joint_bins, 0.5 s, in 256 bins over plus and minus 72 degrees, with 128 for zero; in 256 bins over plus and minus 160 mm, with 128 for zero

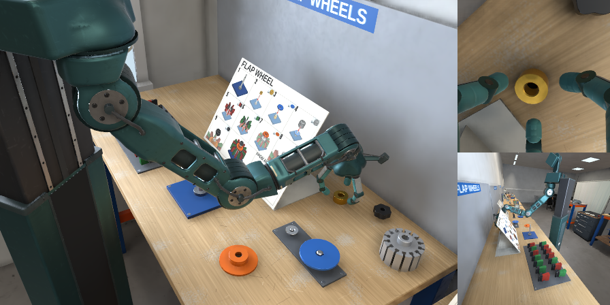R joints -43 36 74 29 -71 144, 454 435 35, 1 15 -99, -18 -97 -15, 61, tips 0 -39 153, 34 19 152, -34 20 153. Torso joints 642. Base. Camera 529 -500 765, -33 76 -56, 91 41 0

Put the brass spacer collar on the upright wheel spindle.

122 137 115 112 126 141 105 128 128 128 128 128 128 128 128 128 128 128 128 128
